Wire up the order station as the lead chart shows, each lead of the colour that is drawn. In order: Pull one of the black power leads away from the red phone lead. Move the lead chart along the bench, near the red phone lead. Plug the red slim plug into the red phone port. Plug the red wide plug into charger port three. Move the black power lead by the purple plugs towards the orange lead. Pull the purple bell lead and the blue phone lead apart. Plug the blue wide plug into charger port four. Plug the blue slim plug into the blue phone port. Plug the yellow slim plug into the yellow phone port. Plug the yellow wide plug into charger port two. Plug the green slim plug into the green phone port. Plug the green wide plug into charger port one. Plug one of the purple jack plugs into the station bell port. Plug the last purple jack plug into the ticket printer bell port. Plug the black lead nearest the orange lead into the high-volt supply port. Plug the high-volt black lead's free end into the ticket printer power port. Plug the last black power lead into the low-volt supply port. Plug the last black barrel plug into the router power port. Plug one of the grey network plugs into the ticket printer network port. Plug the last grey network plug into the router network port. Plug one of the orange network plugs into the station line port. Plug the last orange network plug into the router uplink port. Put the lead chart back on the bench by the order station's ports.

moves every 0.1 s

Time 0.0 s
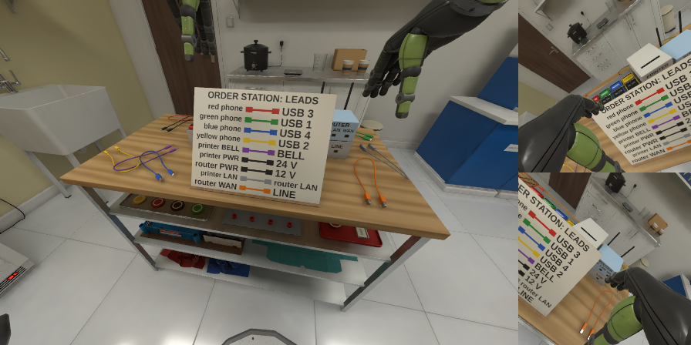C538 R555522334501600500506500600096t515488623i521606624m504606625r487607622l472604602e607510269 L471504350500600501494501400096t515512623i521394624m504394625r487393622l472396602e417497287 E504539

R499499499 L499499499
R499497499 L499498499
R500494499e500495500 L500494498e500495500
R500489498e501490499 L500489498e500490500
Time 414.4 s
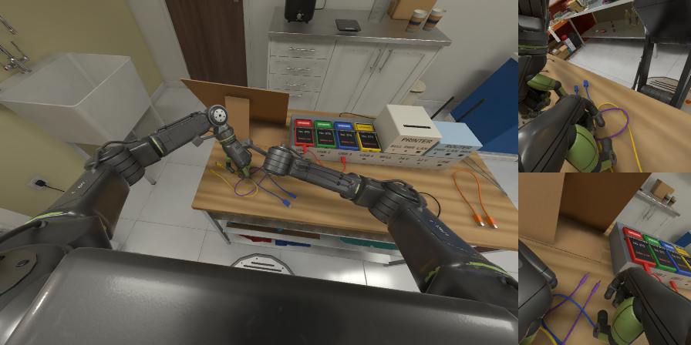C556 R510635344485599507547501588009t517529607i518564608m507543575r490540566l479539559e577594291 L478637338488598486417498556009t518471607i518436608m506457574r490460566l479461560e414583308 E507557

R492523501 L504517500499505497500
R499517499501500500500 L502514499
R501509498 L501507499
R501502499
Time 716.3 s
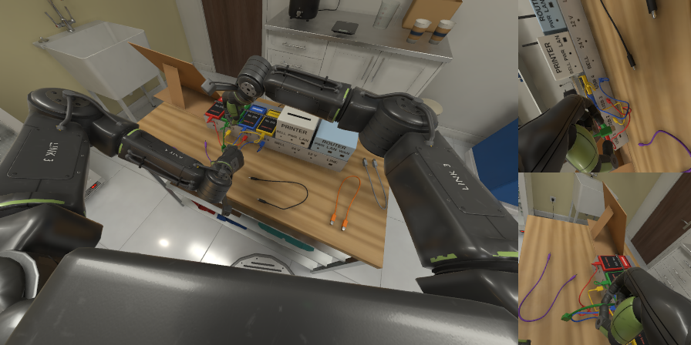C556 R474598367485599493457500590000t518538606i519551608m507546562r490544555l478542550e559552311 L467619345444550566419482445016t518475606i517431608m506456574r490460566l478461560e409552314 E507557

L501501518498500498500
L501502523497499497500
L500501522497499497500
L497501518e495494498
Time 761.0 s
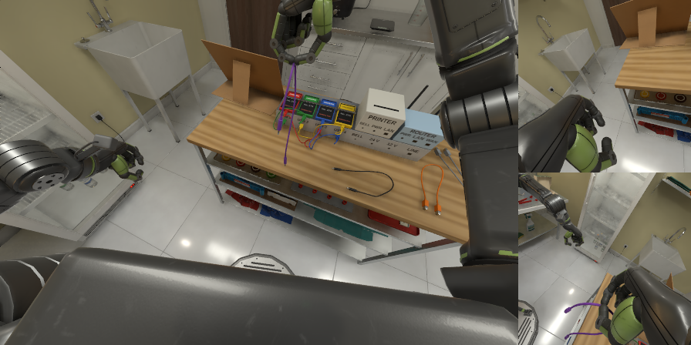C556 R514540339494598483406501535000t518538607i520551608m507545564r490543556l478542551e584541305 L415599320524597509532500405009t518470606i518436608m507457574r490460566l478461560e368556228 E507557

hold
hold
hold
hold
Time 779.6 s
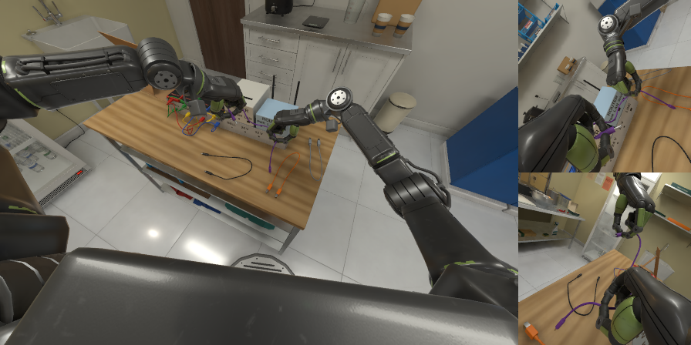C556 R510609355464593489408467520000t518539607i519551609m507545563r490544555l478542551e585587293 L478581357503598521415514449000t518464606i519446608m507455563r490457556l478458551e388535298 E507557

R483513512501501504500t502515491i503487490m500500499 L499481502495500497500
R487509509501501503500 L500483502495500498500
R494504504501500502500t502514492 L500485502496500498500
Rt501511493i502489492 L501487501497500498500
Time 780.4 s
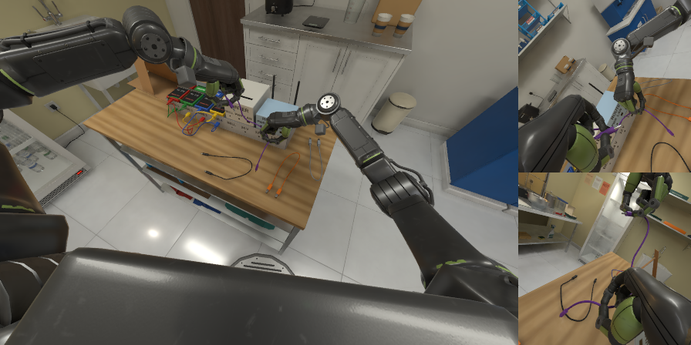C556 R505613359461591490409463520000t518538607i520551609m507545563r490544555l478542551e578589295 L477573358507599514415513448000t518464606i519447608m507455563r490457556l478458551e389533299 E507557

R500499499
hold
hold
hold
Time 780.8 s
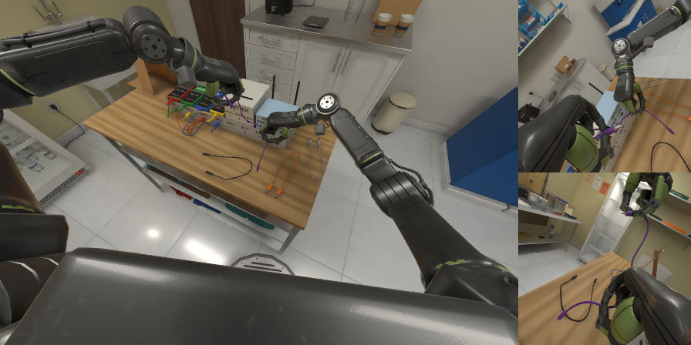C556 R505613359461591490409463520000t518538607i520551609m507545563r490544555l478542551e578589295 L477573358507599514416513448000t518464606i519447608m507455563r490457556l478458551e389533298 E507557

hold
hold
hold
hold
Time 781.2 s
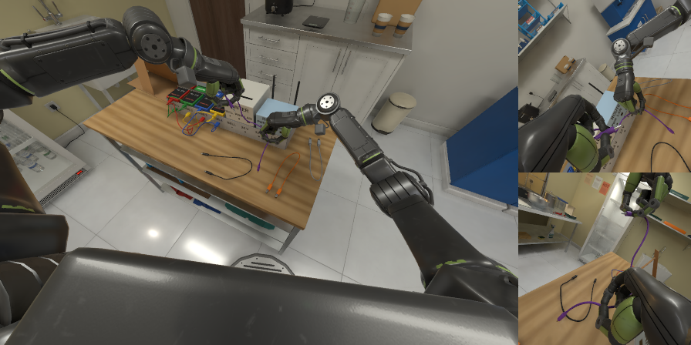C556 R505613359461591490409463520000t518538607i520551609m507545563r490544555l478542551e578589295 L477573358507599514415513448000t518464606i519447608m507455563r490457556l478458551e389533299 E507557

hold
hold
L500498499500495500500
L500498500499489499500e501493499
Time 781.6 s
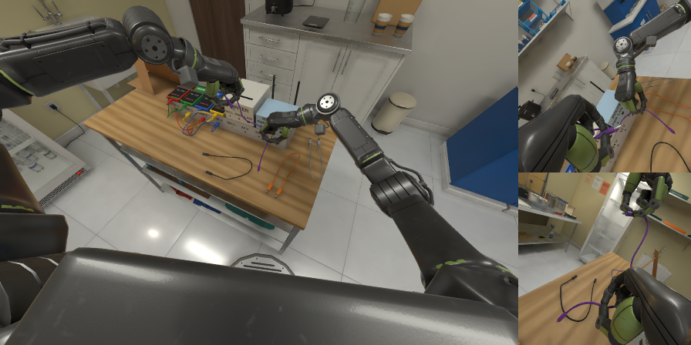C556 R505613359461591490409463520000t518538607i520551609m507545563r490544555l478542551e578589295 L477573358507599514418513444000t518464606i519447608m507455563r490457556l478458551e389533298 E507557

L500497500499482498500
L500497500499478497500
L499497500499475496500
L498497501499473496500
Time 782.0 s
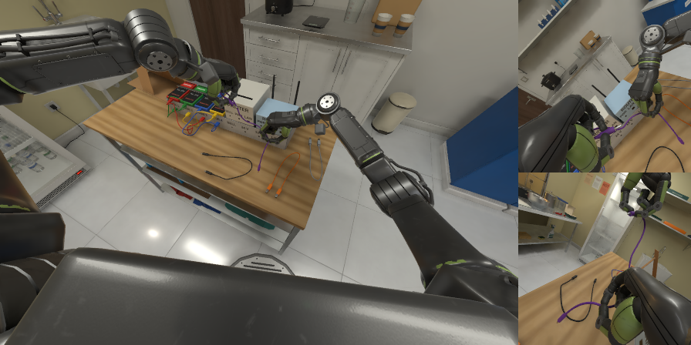C556 R505613359461591490409463520000t518538607i520551609m507545563r490544555l478542551e578589295 L476572359507599514443516420000t518464606i519447608m507455563r490457556l478458551e390529298 E507557

L498498502498472497500t502481488i504518486
L498499501498472497500t502480487i505519485e512490508
L498499501499473496500i505520484
L498499501499473496500
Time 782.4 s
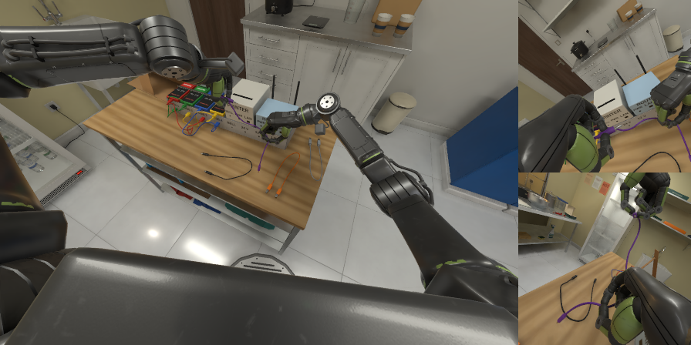C556 R505613359461591490409463520000t518538607i520551609m507545563r490544555l478542551e578589295 L475572360507599515481516403000t518464606i519447608m507455563r490457556l478458551e393526301 E507557

R500499499501501501500 L497501501498473496500
R500499501501502502500 L497502501498473497500
R500499503501503503500 L496503502498473496500
R500499503501504504500 L495504502498473495500e519496511
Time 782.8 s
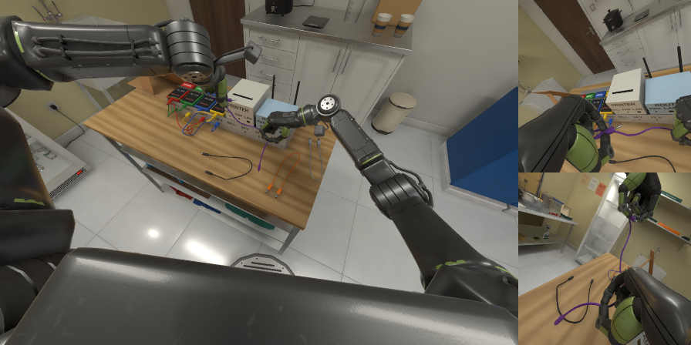C556 R505613360457590493411460522000t518538607i520551609m507545563r490544555l478542551e578590294 L473574361508599514522512403000t518464606i519447608m507455563r490457556l478458551e400525305 E507557

R499499504502505505500 L494507504499473494500e517497510
R498499504502505505500 L494508504499475494500
R499499502 L496505503499485496500
L499501500500495499500
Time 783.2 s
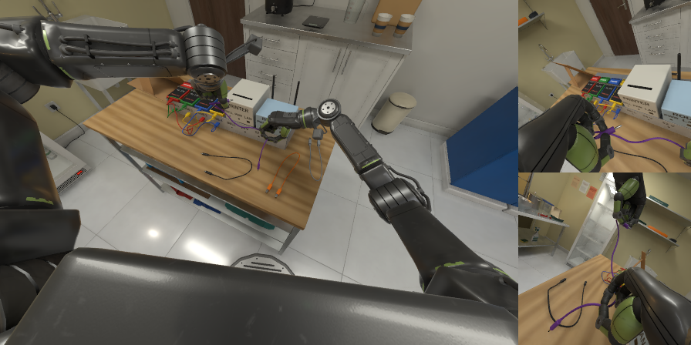C556 R504613362452588497415455526000t518538607i520551609m507545563r490544555l478542551e578592293 L471577363511598515549508413000t518464606i519447608m507455563r490457556l478458551e405525309 E507557

hold
R500499499
hold
L500499499
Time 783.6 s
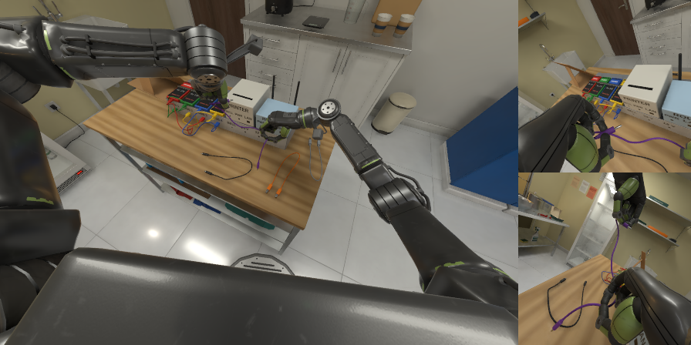C556 R504613362452588497415455526000t518538607i520551609m507545563r490544555l478542551e578592293 L471577363510598516549509413000t518464606i519447608m507455563r490457556l478458551e405525309 E507557

hold
hold
hold
hold
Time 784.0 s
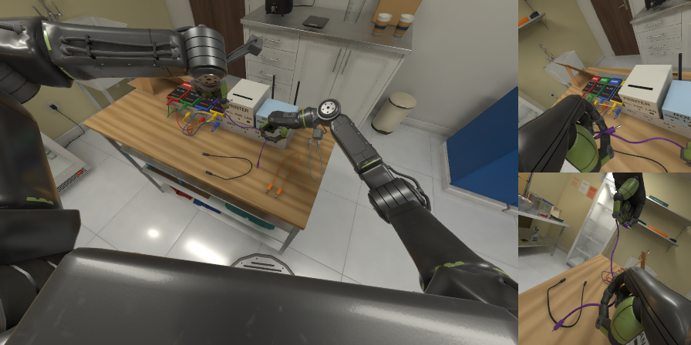C556 R504613362452588497415455526000t518538607i520551609m507545563r490544555l478542551e578592293 L471577363510598516549509413000t518464606i519447608m507455563r490457556l478458551e405525309 E507557

hold
R499499502501503503500 L496505503500489495500
R498499506502506506500 L491513508500479490500
R497500508503507507500 L489519512501476488500
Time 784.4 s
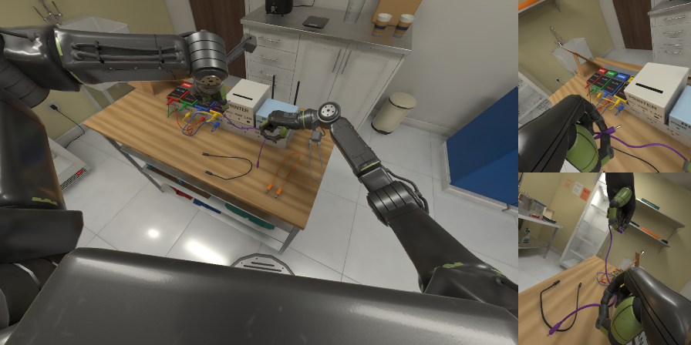C556 R503613364447585501419449529000t518538607i520551609m507545563r490544555l478542551e577594292 L469581366517597518566503425000t518464606i519447608m507455563r490457556l478458551e405527310 E507557

R496500508503508507500 L487523513502476488500
R496500508503508507500 L486530514502477488500e499519504
R496500508503508507500 L485536515502479488500e500521504
R496500508503508507500 L485540516501483490500e501522504
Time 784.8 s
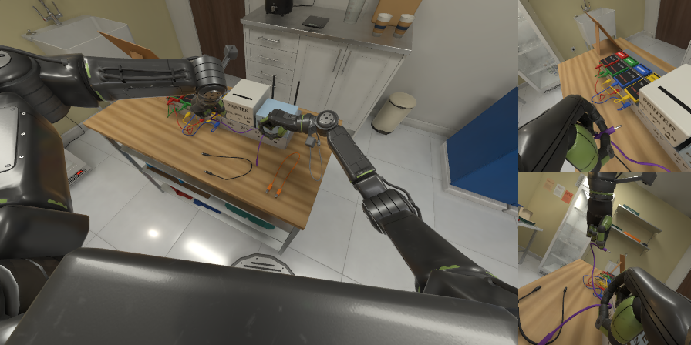C556 R501614369439579511429440536000t518538607i520551609m507545563r490544555l478542551e575598289 L463595373526592528586490450000t518464606i519447608m507455563r490457556l478458551e405536311 E507557

R495500507503508506500 L487542515501487493500
R495499507503507505500 L489541514501491495500
R496500506503506505500 L491539512501494496500
R497500505503506504500 L494534510501496498500
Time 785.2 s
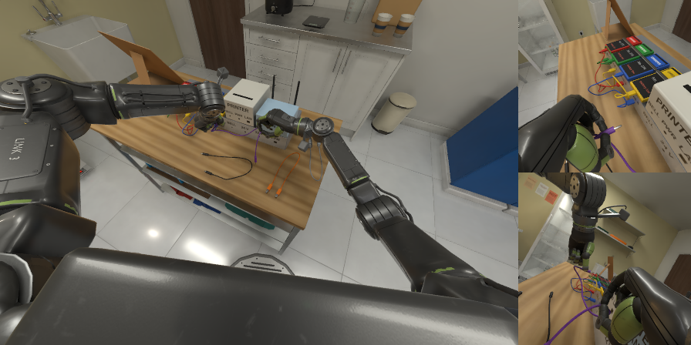C556 R498614373435573521438433540000t518538607i520551609m507545563r490544555l478542551e573602286 L458613380530590532591484462000t518464606i519447608m507455563r490457556l478458551e405546313 E507557

R498500504502505503500 L496529508501497499500
R498499503502504503500 L498526507501498499500e507512503
R499499502502503502500 L500525506
R499499501501502501500 L501525506500499500500
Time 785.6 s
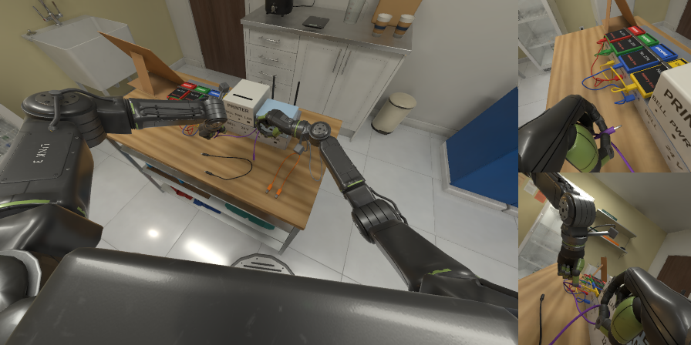C556 R497614375434570526442430541000t518538607i520551609m507545563r490544555l478542551e570604285 L457626384530589533592483464000t518464606i519447608m507455563r490457556l478458551e408553314 E507557

L500526506
L501525506
L501524506
L501521505e511511503
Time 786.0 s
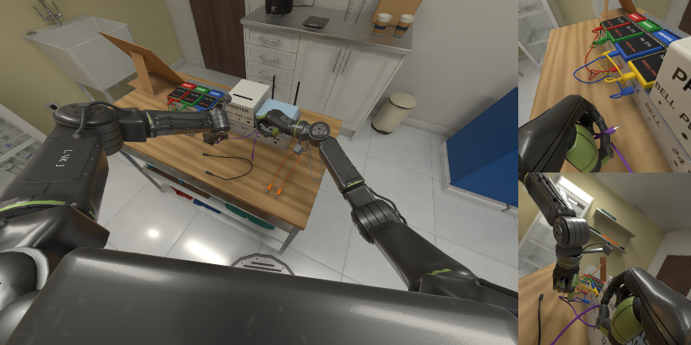C556 R497614375434570527442430542000t518538607i520551609m507545563r490544555l478542551e570604284 L457638387530590533592483464000t518464606i519447608m507455563r490457556l478458551e413560315 E507557

L501517503e510508503
L501508501
hold
hold
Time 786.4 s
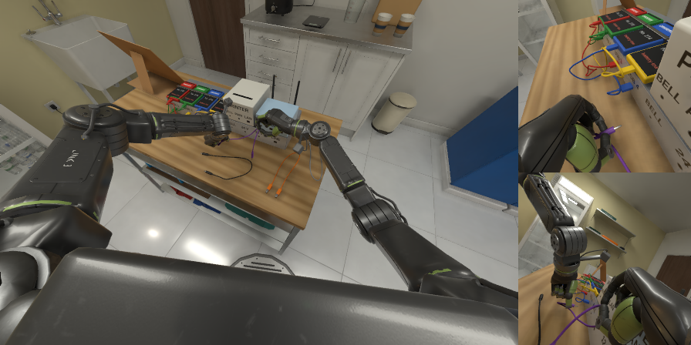C556 R497614375434570527442430542000t518538607i520551609m507545563r490544555l478542551e570604285 L457641388530590533592483464000t518464606i519447608m507455563r490457556l478458551e415561316 E507557

hold
hold
hold
hold
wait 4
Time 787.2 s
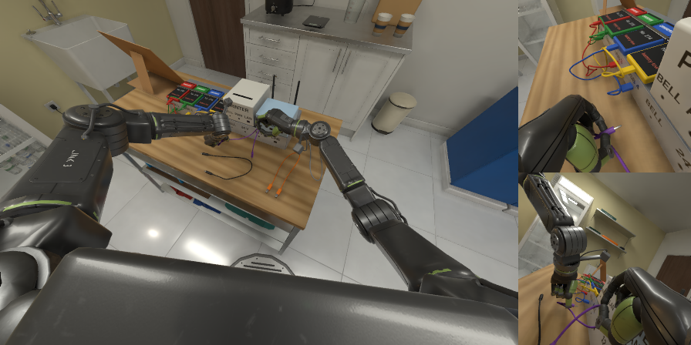C556 R497614375434570527442430542000t518538607i520551609m507545563r490544555l478542551e570604285 L457641388530590533592483464000t518464606i519447608m507455563r490457556l478458551e415561316 E507557

L502499502498502500500
L503498505495503499500
L504497508492504499500
L505497509491505499500
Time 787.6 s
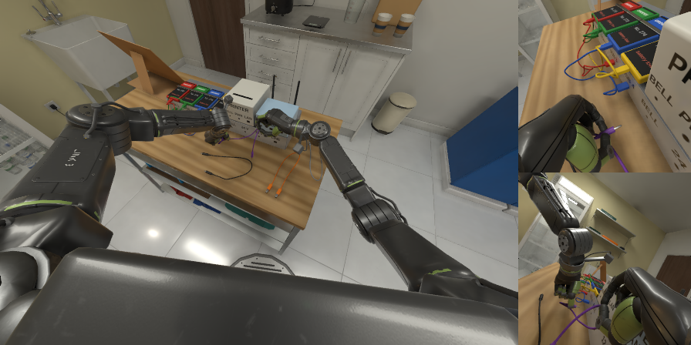C556 R497614375434570527442430542000t518538607i520551609m507545563r490544555l478542551e570604285 L458641390532591526590479462000t518464606i519447608m507455563r490457556l478458551e417561317 E507557

L505498510493504499500
L505499510494503499500
L505499510496502499500
L505498509
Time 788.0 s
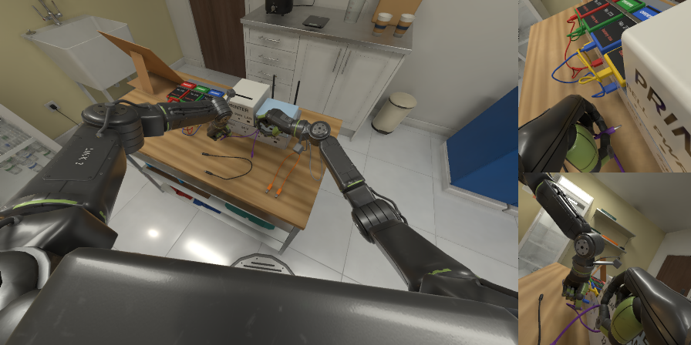C556 R497614375434570527442430542000t518538607i520551609m507545563r490544555l478542551e570604285 L460640394534593515588474460000t518464606i519447608m507455563r490457556l478458551e423562318 E507557

L505498508
L505498507
L502499504
hold
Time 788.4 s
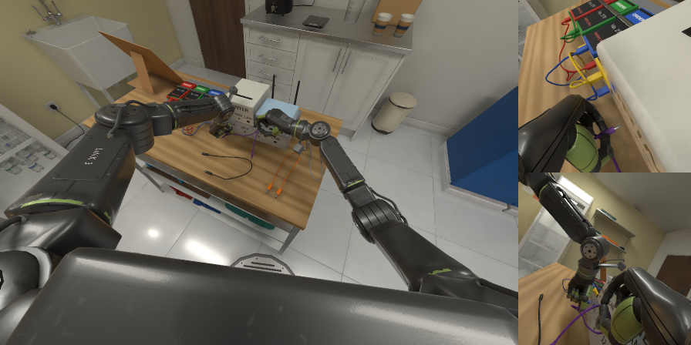C556 R497614375434570527442430542000t518538607i520551609m507545563r490544555l478542551e570604284 L462640398534593515588474460000t518464606i519447608m507455563r490457556l478458551e427563319 E507557

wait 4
L500498499
hold
hold
L501498499
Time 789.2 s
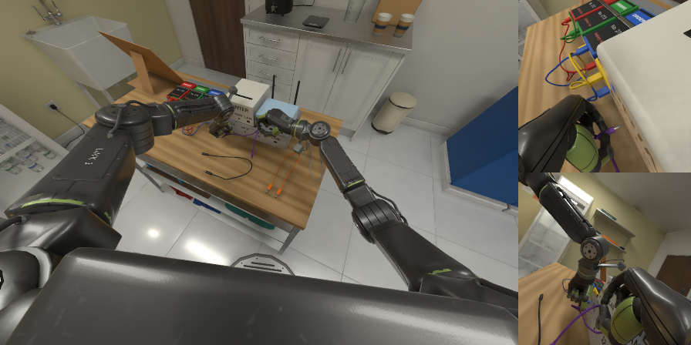C556 R497614375434570527442430542000t518538607i520551609m507545563r490544555l478542551e570604284 L462640398534593515588474460000t518464606i519447608m507455563r490457556l478458551e427563319 E507557

L502498500
L502499501
L501499501
L501499501
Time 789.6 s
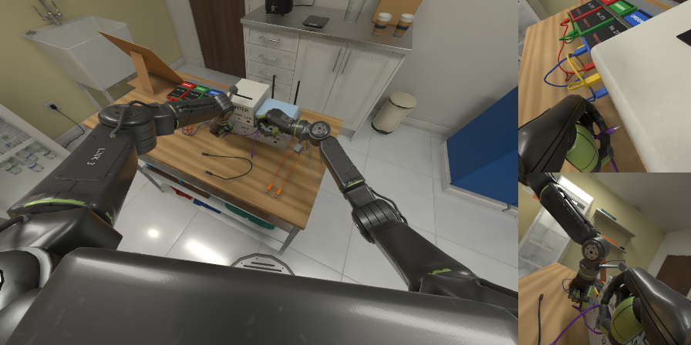C556 R497614375434570527442430542000t518538607i520551609m507545563r490544555l478542551e570604284 L462640399534593515588474460000t518464606i519447608m507455563r490457556l478458551e428563319 E507557

L502498500
L502498500
hold
L500499500
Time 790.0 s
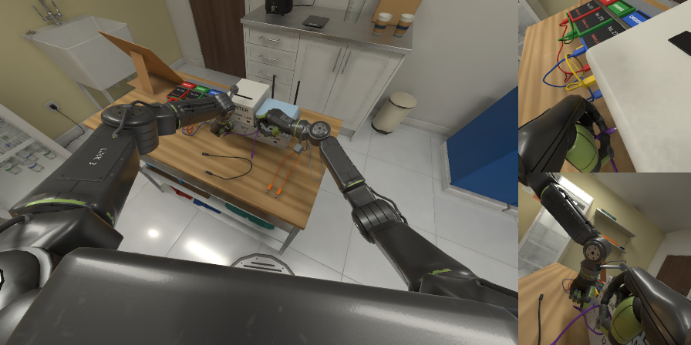C556 R497614375434570527442430542000t518538607i520551609m507545563r490544555l478542551e570604284 L463640399534593515588474460000t518464606i519447608m507455563r490457556l478458551e429563320 E507557

hold
hold
L502498498
hold
L501497499
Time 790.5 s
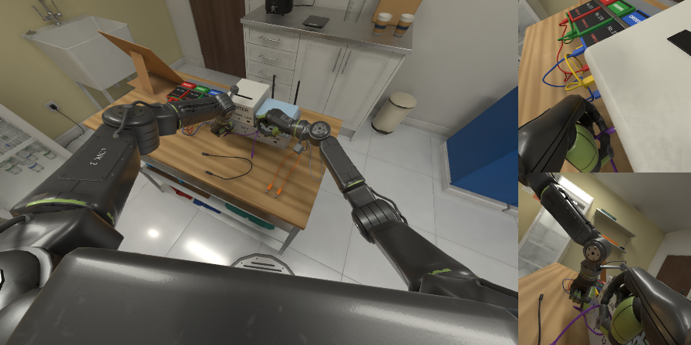C556 R497614375434570527442430542000t518538607i520551609m507545563r490544555l478542551e570604284 L463641400534593515588474460000t518464606i519447608m507455563r490457556l478458551e430564320 E507557

L501496500
L501497501
hold
L502498500
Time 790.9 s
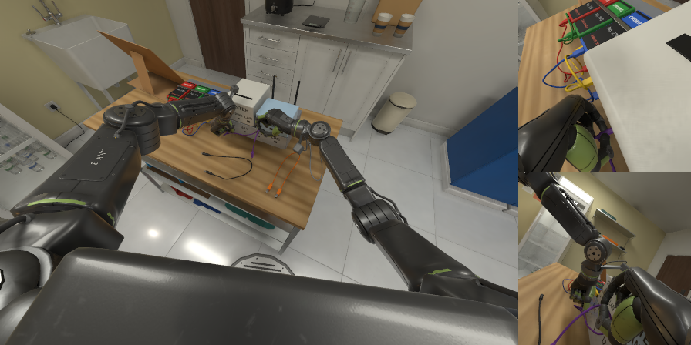C556 R497614375434570527442430542000t518538607i520551609m507545563r490544555l478542551e570604285 L463640400534593515588474460000t517464606i519447608m507455563r490457556l478458551e430564320 E507557

hold
L502497500
hold
hold
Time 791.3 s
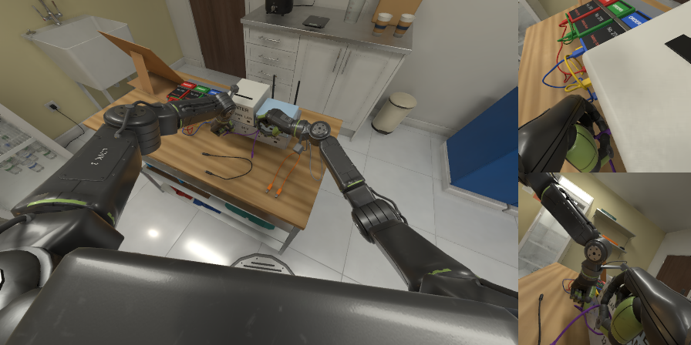C556 R497614375434570527442430542000t518538607i520551609m507545563r490544555l478542551e570604284 L463640400534593515588474460000t517464606i519447608m507455563r490457556l478458551e430564320 E507557

L502498500
hold
L502498499500501500500
hold
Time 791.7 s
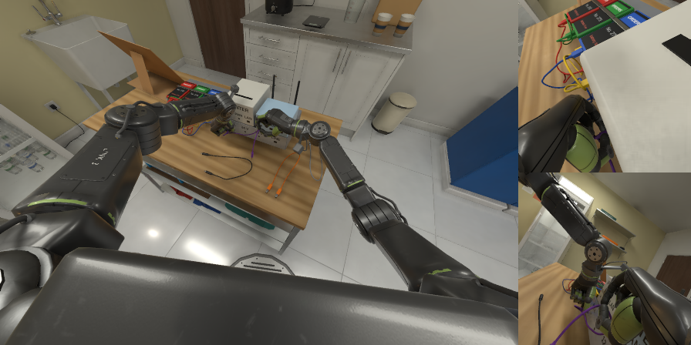C556 R497614375434570527442430542000t518538607i520551609m507545563r490544555l478542551e570604284 L463640400534593515588474459000t517464606i519446608m507455563r490457556l478458551e431564320 E507557

hold
L501497500
hold
L502498499
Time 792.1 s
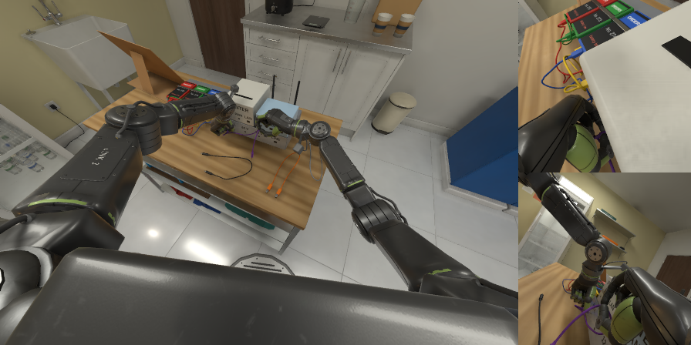C556 R497614375434570527442430542000t518538607i520551609m507545563r490544555l478542551e570604285 L463640401534593514588474459000t517464606i519446608m507455563r490457556l478458551e431564320 E507557

hold
hold
hold
L502498500
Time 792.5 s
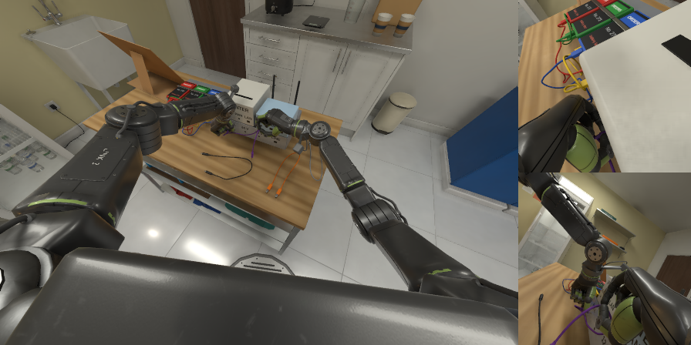C556 R497614375434570527442430542000t518538607i520551609m507545563r490544555l478542551e570604285 L463640401534593515588474459000t517464606i519446608m507455563r490457556l478458551e431564320 E507557

L502498502500499500500
L503497502
L503497502
L504497502500499500500
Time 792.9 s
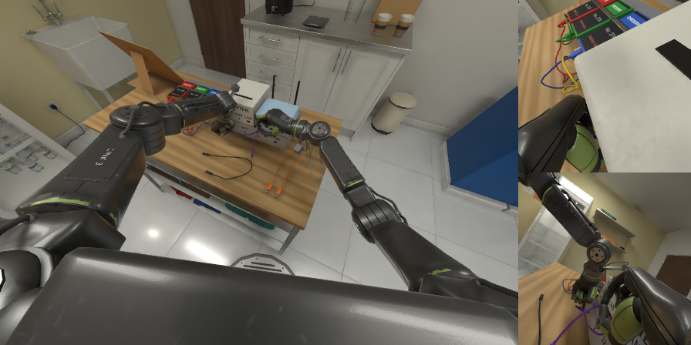C556 R497614375434570527442430542000t518538607i520551609m507545563r490544555l478542551e570604285 L463640402534593514588474461000t517464606i519446608m507455563r490457556l478458551e433564320 E507557

L504498502
L504498502
L503498503
L503497504500499499500
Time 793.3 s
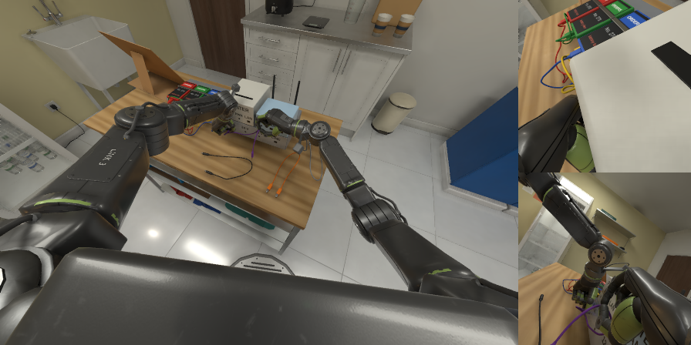C556 R497613375434570527442430542000t518538607i520551609m507545563r490544555l478542551e571604285 L464641402534593514589474462000t516464606i519446609m507455563r490457556l478458551e435565321 E507557

L504496505
L505496505
L505496504501499500500
L505496504
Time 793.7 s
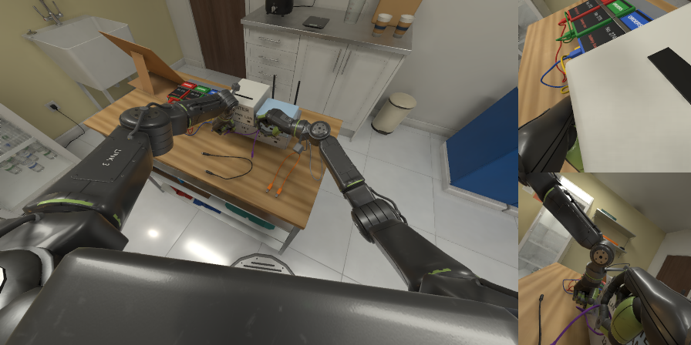C556 R497613375434570527442430542000t518538607i520551609m507545563r490544555l478542551e571604285 L464641403534593515589473464000t514463606i519446609m507455563r490457556l478458551e437565321 E507557

hold
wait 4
Lt507481489i505520483
L504496503
L505496504
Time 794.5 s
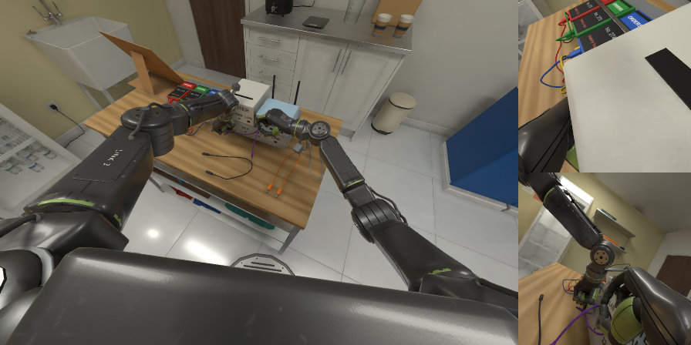C556 R497613375434570527442430542000t518538607i520551609m507545563r490544555l478542551e570604285 L464641403534593515589473464000t514463606i519446609m507455563r490457556l478458551e438566321 E507557

L505495505
L507494505
L508495505t506480486i505519484
L508495505
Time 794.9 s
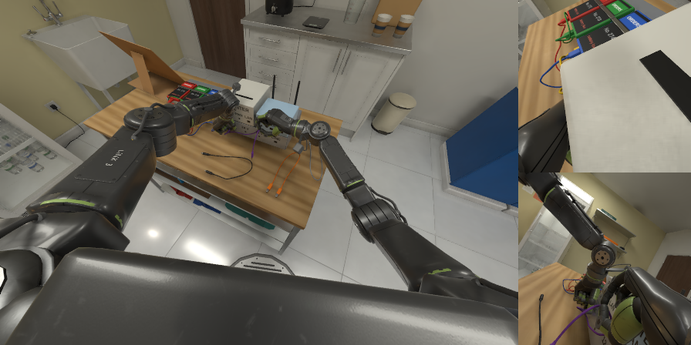C556 R497614375434570527442430542000t518538607i520551609m507545563r490544555l478542551e571604285 L465641404534593515589473464000t514463606i519446609m507455563r490457556l478458551e439566321 E507557

L506496503
L505496503
hold
L505495503
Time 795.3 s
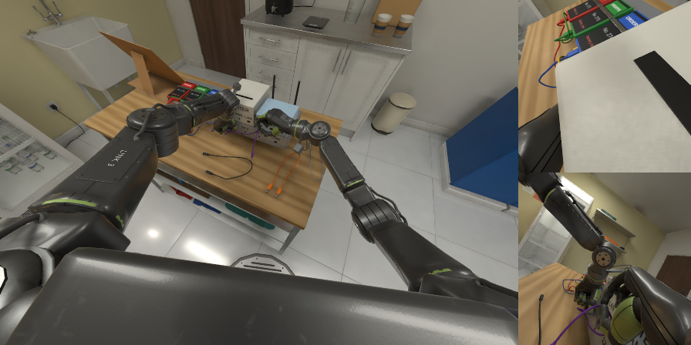C556 R497613375434570527442430542000t518538607i520551609m507545563r490544555l478542551e571604285 L465641405534593515589473464000t514463606i519446609m507455563r490457556l478458551e440566321 E507557

hold
hold
hold
hold
L506494504
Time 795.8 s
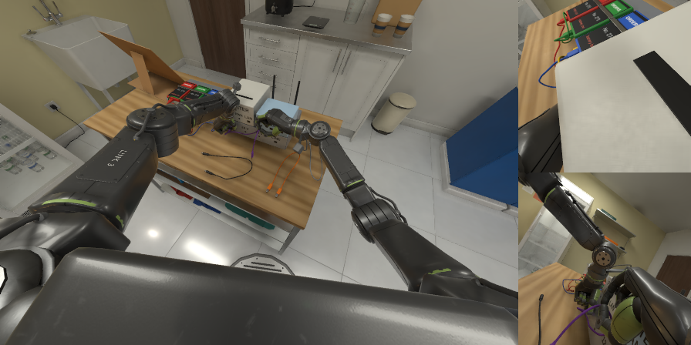C556 R497613375434570527442430542000t518538607i520551609m507545563r490544555l478542551e571604285 L465641404534593515589473464000t514463606i519446609m507455563r490457556l478458551e440566321 E507557

hold
hold
L504495501
L502496499
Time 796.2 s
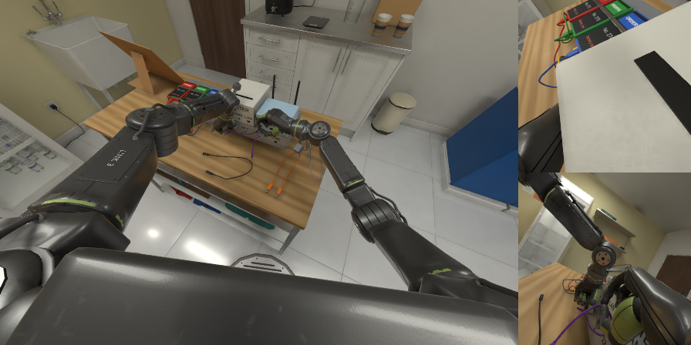C556 R497614375434570527442430542000t518538607i520551609m507545563r490544555l478542551e570604285 L465641404534593515589473464000t514463606i519446609m507455563r490457556l478458551e440566321 E507557

L501497498
L500497498500501500500
L500497497
L500498497
